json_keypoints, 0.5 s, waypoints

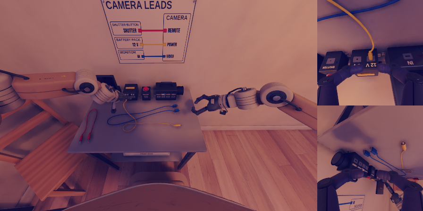R 480 -194 114, 44 57 -69, -86 50 -13, 24, tips 0 -20 130, 0 20 131. L 565 218 84, 63 -3 -77, 5 100 0, 25, tips 0 21 130, 0 -20 131. Base. Head 0 50. Camera 106 -2 564, 64 0 -77, 0 -100 0
{"right": {"points": [427.1, -262.9, 197.0, 498.5, -204.9, 116.9, 461.1, -183.2, 111.1], "thumb": [0.0, -20.4, 129.8], "index": [0.0, 19.8, 130.6]}, "left": {"points": [489.2, 221.4, 176.8, 566.1, 240.2, 83.9, 564.1, 195.8, 83.9], "thumb": [0.0, 21.1, 130.2], "index": [0.0, -20.0, 130.9]}, "base": [0.0, 0.0, 0.000], "head": [-0.002, 0.873]}

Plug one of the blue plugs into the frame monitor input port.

{"right": {"points": [498.5, -223.6, 153.9, 535.7, -139.4, 73.9, 494.2, -144.3, 61.4], "thumb": [0.0, -21.0, 129.0], "index": [0.0, 20.0, 130.7]}, "left": {"points": [389.4, 272.1, 227.6, 474.4, 257.7, 141.2, 456.1, 217.2, 141.4], "thumb": [0.0, 21.1, 130.3], "index": [0.0, -20.7, 131.2]}}
